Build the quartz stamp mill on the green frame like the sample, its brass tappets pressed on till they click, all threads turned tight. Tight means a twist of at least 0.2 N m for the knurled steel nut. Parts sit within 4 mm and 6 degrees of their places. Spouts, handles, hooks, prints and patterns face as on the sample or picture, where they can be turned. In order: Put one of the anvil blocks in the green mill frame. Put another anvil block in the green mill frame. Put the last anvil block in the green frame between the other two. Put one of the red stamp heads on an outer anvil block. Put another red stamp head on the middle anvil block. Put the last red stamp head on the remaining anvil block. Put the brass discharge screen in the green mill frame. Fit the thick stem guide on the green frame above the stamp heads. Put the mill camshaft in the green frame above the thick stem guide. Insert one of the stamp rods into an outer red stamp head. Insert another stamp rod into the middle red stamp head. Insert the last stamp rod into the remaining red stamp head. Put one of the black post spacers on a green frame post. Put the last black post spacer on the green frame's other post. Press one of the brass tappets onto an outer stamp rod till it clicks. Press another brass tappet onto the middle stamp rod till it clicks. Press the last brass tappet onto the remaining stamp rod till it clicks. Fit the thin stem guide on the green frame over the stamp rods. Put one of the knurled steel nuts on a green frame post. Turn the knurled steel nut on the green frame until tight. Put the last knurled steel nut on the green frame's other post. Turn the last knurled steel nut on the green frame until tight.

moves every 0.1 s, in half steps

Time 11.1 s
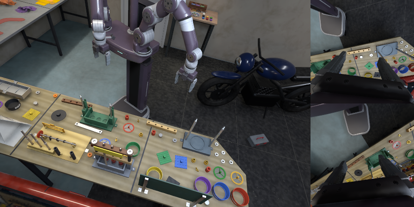C550 R440690492500600501579500439094e435580535 L569691451500600500579500438094e537585483

R504502501 L504502501
B500503500
B501509503
B503516506
B504524509
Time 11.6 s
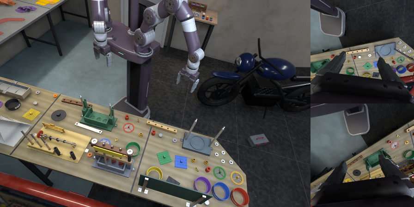C550 R443690488500600501580500440094e437580532 L573690448500600500580500440094e540585481

B506531513
B507537518
B508542522
B509547523
B511553525
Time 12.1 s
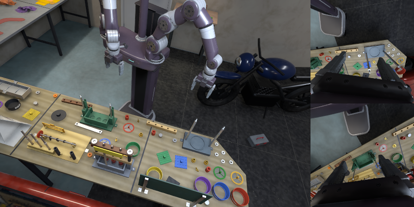C550 R465690468500600501584500446094e454580514 L597690439500600500584500446094e559584470

L505506497 B511556527
B511560529
B511565530
B512565530
B512565530
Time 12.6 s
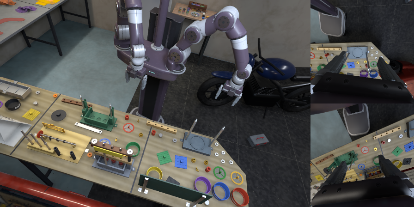C550 R500690442500600501590501456094e481580486 L634691427500600500590500456094e590584454

B512565530
B512564530
B512561529
B511558527
B510555526
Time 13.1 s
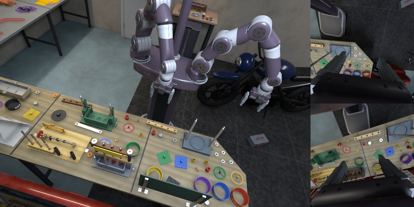C550 R536690420500600501594501466094e513580462 L671691420500600500594500466094e625584442

B510550523
B509545521
B508540519
B506533516
B505526512
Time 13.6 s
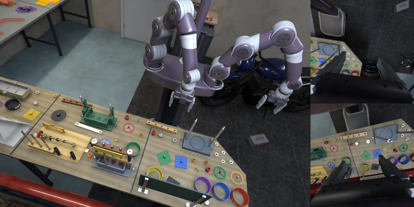C550 R561691408500600501596501473094e536580447 L696691418499600500596501473094e650584436

B504519509
B502512505
hold
hold
B500500500
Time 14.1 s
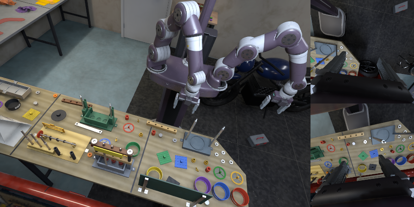C550 R565690406500600501597500474094e542580444 L700691418500600500597500474094e655583435

R498506502 L498506502
R502516498e502514502 L502518498e502516500
R502530498e499530504 L502532498e498530502
R500542502e500540502 L498542500e498538502
R496552501e503542496 L496548501e502542498
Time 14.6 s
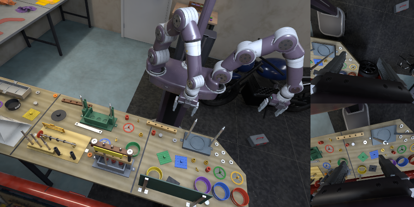C550 R566698406500600501597501474094e542586444 L700699418500600500597500474094e656590435

R496552501e503542496 L495548503e504542499
R498544502e500540500 L498542502e500540500
R500540502e499538504 L500540500e498540502
R498544502e500540502 L500542500e500542500
R498544500e500540502 L498542502e500540500
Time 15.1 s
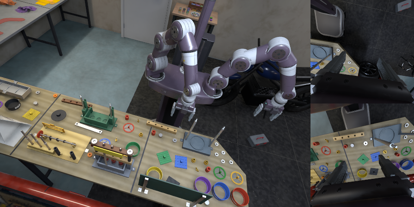C550 R565710406500600501597501474094e543598443 L700711418500600500597500474094e657601435

R498540500e497538504 L498538502e498538502
R498540502e499538504 L498540502e498540502
R498542502e500540502 L498542502e500540500
R498542502e500538502 L498542500e500538500
R498536502e497534506 L498534500e496536501
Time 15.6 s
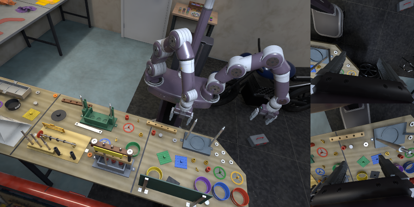C550 R565721406500600501597501474094e543609443 L700722418500600500597500474094e657613435

R498524502e494528509 L498522502e491528505
Re496512510
L498502502
hold
R500504500
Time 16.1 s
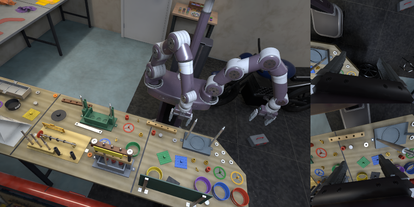C550 R565723406500600501597500474094e542612444 L700723418500600500597500474094e656616435

hold
R491502503 L495504495
R470500507502500500500 L481508479498500500500
R446500512504500499500 L466514460496500501500
R418500517504498499500 L451522440496500501500
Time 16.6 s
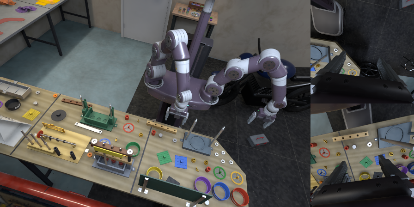C550 R560722407500600502597500474094e539611445 L696725413499600499597500474094e655616433

R402498521506498499500 L441528426494500501500
R395498524508500499500 L438528419492500501500
R394498528508498501500 L436526417491500503500
R394498530506498501500 L433528414491500503500
R392498531506500501500 L435528415491500503500
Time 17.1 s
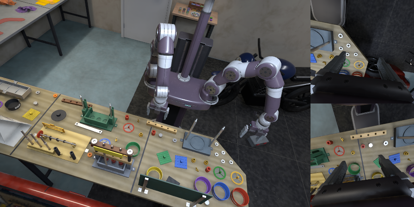C550 R529721414503600508597499476094e527608450 L678733389498600493597500474094e651619421

R391498533506500501500 L434526417489500502500
R393498534506500503500 L432526416489500502500
R393498536506500503500 L433528414491500503500
R394498540 L435528415491502503500
R398500543504500503500 L434528417491502503500
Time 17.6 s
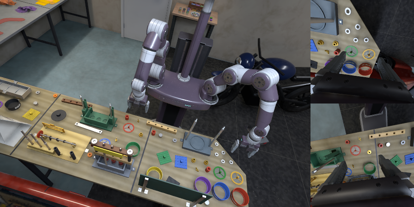C550 R501720424504599512597499475094e517608454 L660740366496599486596500474094e644625407

R399500549 L434530419491500503460
R402500555501502504500 L434532419492500501460
R409502565499504506500 L434532419492500501471
R419504574497504506500 L434534419493500503500
R430504584493504505500 L436536419493500503500
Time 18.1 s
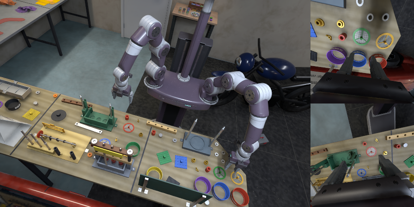C550 R476720440503600509596499473094e508608460 L641749344495598482596500474048e635634392

R443506594491504505500 L436536419494500501500
R454508600493504507500 L436536421494500501500
R466508602495502505500 L438538421493500503500
R473508605495500503500 L438540421493500503500
R475508607497500504500 L438542421494500501500
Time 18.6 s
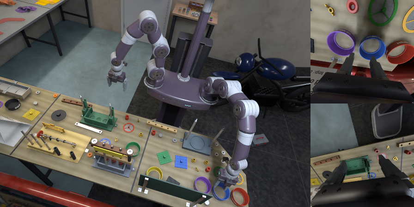C550 R465721467501600500596499471094e505608471 L624760322494597478597500474048e625649380

R475508609499498504500 L437544423494500501500
R476508601502496502500 L443542428
R479506592504496501500 L449540437496500501500
R485504569504496501500 L464534456
R491504545504496501500 L482526475496500501500
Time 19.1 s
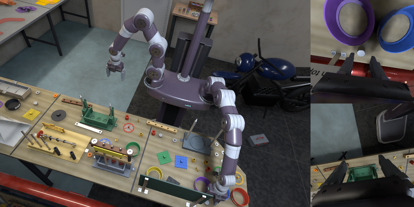C550 R460723489499600499597500474094e500609480 L611770306494597477597500474048e616668372

R498504524 L494514489
hold
L500502500
hold
hold
hold
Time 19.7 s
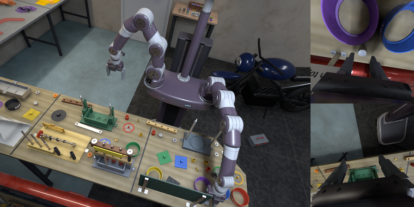C550 R460723491499600501597501474094e500610481 L610771305493597475597500474048e615671372

hold
R499504504 L504502503
hold
R502502502
L500500500
hold
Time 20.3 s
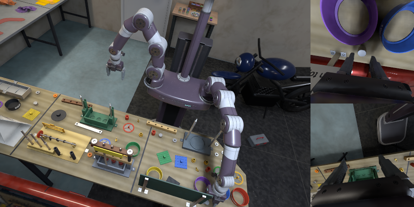C550 R459723491499600501597501474094e499610481 L610771305493597475597500474048e616671372

L499510504
L497522506
L497524506
L500520502
L500512500
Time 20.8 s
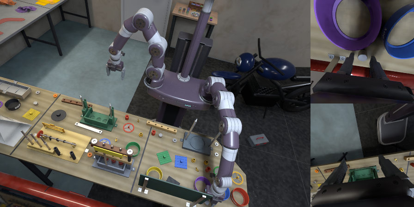C550 R459723491499600501597501474094e499610481 L610776306493597475597500474048e615674371

hold
hold
L502500502498500498460
L502500502500500498460
L500502502500500500467
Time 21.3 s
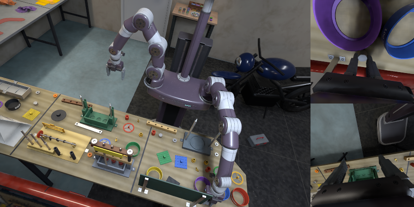C550 R459723491499600501597501474094e499610481 L610776306494597475597499474027e615674371

hold
L500494500
L500474500
L500454502
L501448506
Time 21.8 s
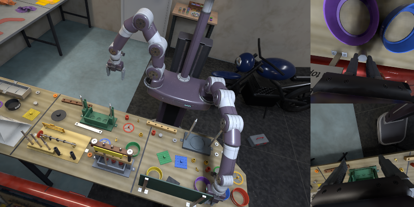C550 R459723491499600501597501474094e499610481 L610769306494597475597499474027e615669372

L502450511500502500500
L502460525
L501466543500502500500
L502464561
L504464567502498500500
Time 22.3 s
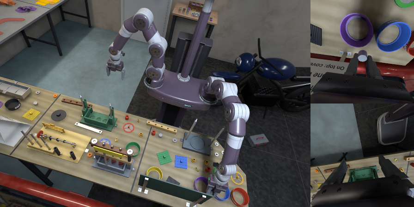C550 R459723491499600501597501474094e499610481 L610758317494596474596499473027e615653377

L503472557
L502484539
L501496518
L501500504
hold
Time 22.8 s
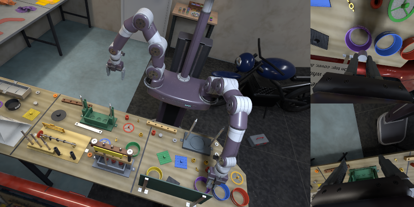C550 R459723491499600501597501474094e499610481 L610755323494597475596499473027e615646381

hold
B500499500
B498495500
B495487500
B492479500
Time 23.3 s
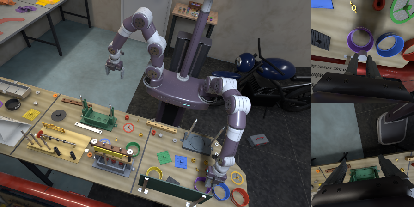C550 R457722493499600501597501474094e497610482 L608755325493597475596500474027e613646383

B489471499
B487463499
B484457500
B482452500
B480447499
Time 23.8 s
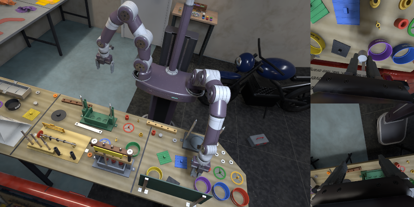C550 R436723508499600501597501474094e479610495 L587755340494597475596499473027e595646395

B479442499
B478439499
B476436499
B476435499
B476435499
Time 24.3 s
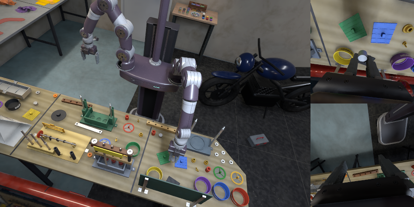C550 R406723530499600501597501474094e449610516 L556755361494597475596499473027e564646416

B476437499
B477439499
B479441499
B480446500
B481451500
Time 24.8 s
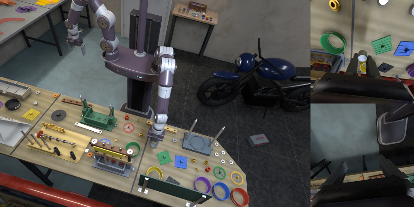C550 R377723550500600501596501474094e420610537 L527755381494597475596499473027e535646436

B483455499
B486462499
B489469500
B492477500
B495486500
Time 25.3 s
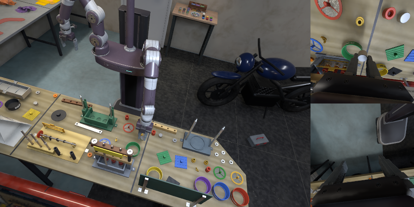C550 R362723561499600501596501473094e407608548 L512755392494597475596499473027e520647448

B497493500
hold
hold
hold
L502500502500492500500
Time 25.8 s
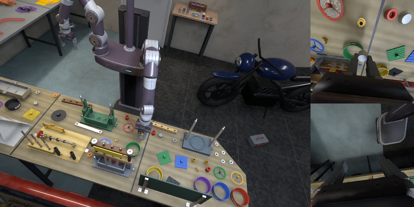C550 R361723562499600501596501473094e405608550 L511755392494597475596499473027e518647449

L498498502500482500500
L489496502500474502500
L481494503502468502500
L469488503502464500500
L455482505502462500500
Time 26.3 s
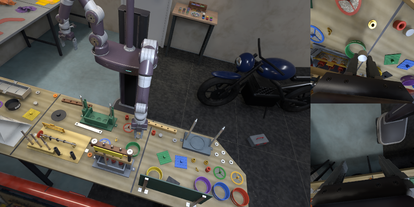C550 R361723562499600501596501473094e405608550 L504752393501597475600499502027e513645450

L438478506504462501500
L424476506504462503500
L414476507504462503500
L408476508504460503500
L405480509504460503500
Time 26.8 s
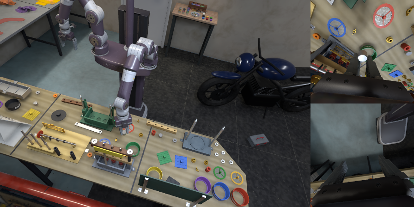C550 R361723562499600501596501473094e405608550 L481746395509598481593499538027e498644453

L405486513502462502500
L410492516500462502500
L418498519500462502500
L429504525500462502500
L438510535498462502500
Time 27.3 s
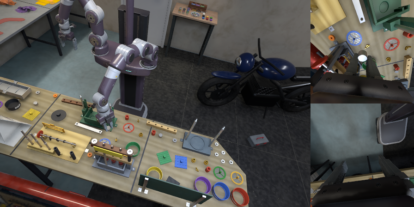C550 R361723562499600501596501473094e405608550 L458745401515598485573499569027e483649456

L448512546498462502500
L459516556498464500500
L469522568498464498500
L480526578498462498500
L488536587498462498500
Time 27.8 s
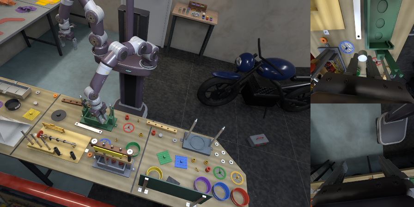C550 R361723562499600501596501473094e405608550 L448750418522597489544500590027e473650463

L496550590500466498500
L500566575500472500500
L504572553500480500500
L506562529500490500500
L504544513
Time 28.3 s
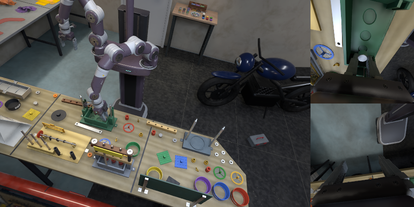C550 R361723562499600501596501473094e405608550 L447767433525597493526500597027e467657467

L503524505
hold
hold
hold
hold
L500508498500498498500
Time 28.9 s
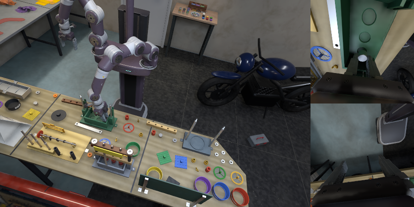C550 R361723562499600501596501473094e405608550 L448769433525597493526500597027e466659466

L499516496
L498518498
L502516500
L504510501
hold
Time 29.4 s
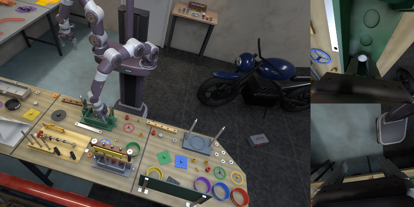C550 R361723562499600501596501473094e405608550 L447773433525597494525500597027e465663465

hold
L502502502
hold
R500506490500502500500 L502502502502500500510
R491514470500504500500 L504502501502500500509
R478524448500506500500 L504492501
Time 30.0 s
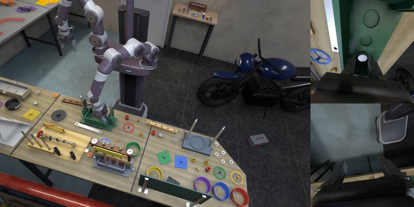C550 R359725557500600501596500471094e403609549 L447773433526597494525499597036e465663465

R469532428498506502500 L502474500500500502500
R463538415498506502500 L499462504501496508500
R462542407498508502500 L497460508504484515500
R462542407498508502500 L494458509505476519500
R462540407498508502500 L492450513503474521500
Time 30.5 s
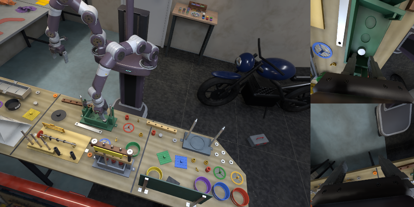C550 R350735536500600501594501465094e389616539 L446763434516599498516499599036e469653466

R460542407496508501500 L490436523503480521500
R462542409496506501500 L487424532503492521500
R462542409498506502500 L490426537503508519500
R462542407498508502500 L500436538504522515500
R462542405498508502460 L517448533503530509500
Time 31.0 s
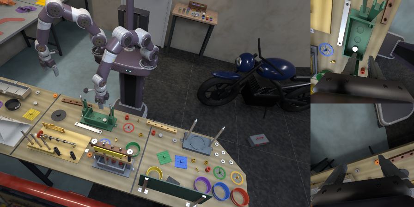C550 R337748508500600501591500458094e376628523 L443743443498600500518500598036e478634474

R462542407498506502460 L532460525504534503500
R464544407498506502460 L552470518502536498500
R464542407498506502487 L571476513500534498500
R462542407498504502500 L588480508501534496500
R462544409498504502500 L599486501501532494500
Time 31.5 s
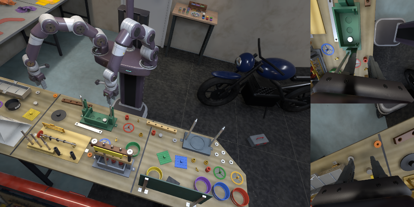C550 R327760483500600501589500454048e368646508 L461735447499600501548500588036e489624479

R465548412498504502500 L600494498499528494500
R468548418498504502500 L594500497499524496500
R474542433498504502500 L578508496499520496500
R485534457 L553514498501516496500
R493524479498502502500 L528512500500510498500
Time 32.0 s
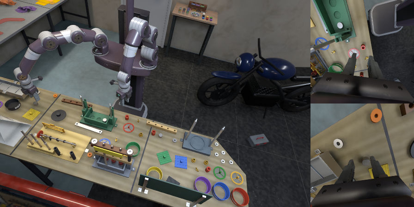C550 R320771465500600501587500451048e365667497 L480736445501600500563499577036e499621479

L512508500
hold
hold
R504500501
L504502501
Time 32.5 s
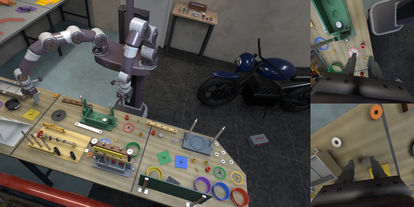C550 R319772464500600501587500450048e365668497 L480736445502600500564499577036e499621478

hold
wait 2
R506498503 L506502501
hold
R506498503
hold
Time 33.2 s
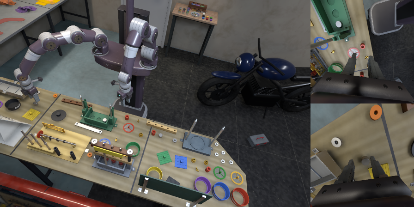C550 R320772464500600500587500450048e365668497 L481736445502600500564499577036e499621478

hold
R509508495498500500500
R512516488
R511522492
R507526497
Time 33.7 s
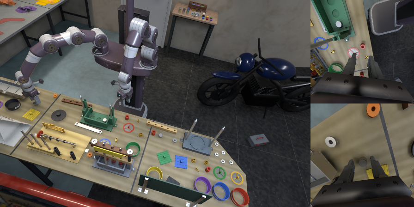C550 R321775462500600500587500451048e365671495 L481736445502600500564499577036e499621478

R504522501
R504512503
hold
R506502503
R504500503500500500460
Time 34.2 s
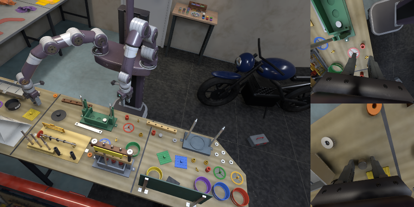C550 R321778462500600500587500450048e365674495 L481736445502600500564499577036e499621478

R504500503500500500460
R504500503500500500460
hold
R506498503
R510486504500502500500
R519472505500506500500
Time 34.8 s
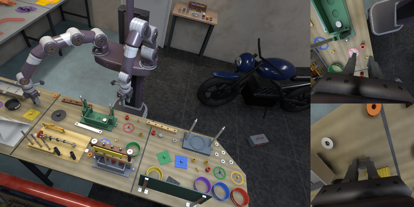C550 R321777462501600500587499450026e365673495 L480736445502600500564499577036e499621478

R543466509502510500500
R569468513502512498500
R589470516502514498500
R600470518505514497500
R607472515505514497500
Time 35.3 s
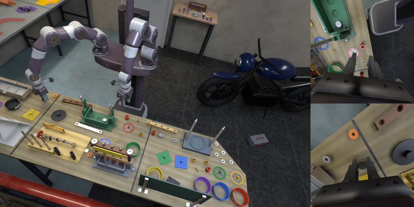C550 R340769466501600502580500440026e373655494 L481736445502600500564499577036e499621478

R609474513503514496500
R609476513503514494500
R610478511503516494500
R610478507503516496500
R609478505503516496500
